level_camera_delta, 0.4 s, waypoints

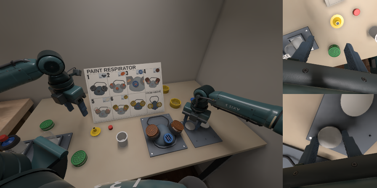R 261 486 349, 1 100 -1, 80 -2 -60, 50. L -266 336 312, 0 100 1, 94 0 -35, 66. Base. Head 23 38. Camera 1353, 0 62 78, 100 0 0

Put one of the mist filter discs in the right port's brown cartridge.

R498478499500500503498
